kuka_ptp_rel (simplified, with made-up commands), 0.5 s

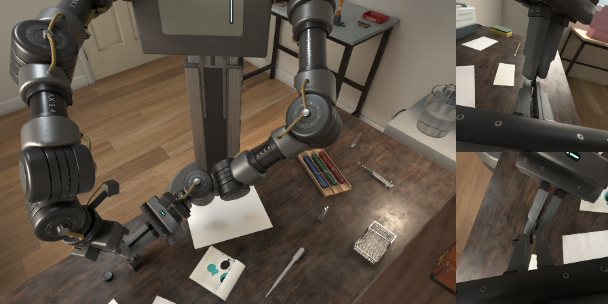R joints 88 0 -121 36 -71 38 139, 631 -130 103, -19 18 -97, 17 97 14, 13. L joints 64 6 -120 75 30 -27 -102, 619 -119 77, 68 -69 -26, -71 -70 0, 7. Torso joints 734. Base. Camera 924 124 707, -70 -5 -71, -7 100 0

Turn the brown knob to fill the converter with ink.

R: PTP_REL {A1 4.50, A2 1.47, A3 -11.62, A4 10.76, A5 15.86, A6 5.97, A7 -41.69}
L: GRIP(0.0)
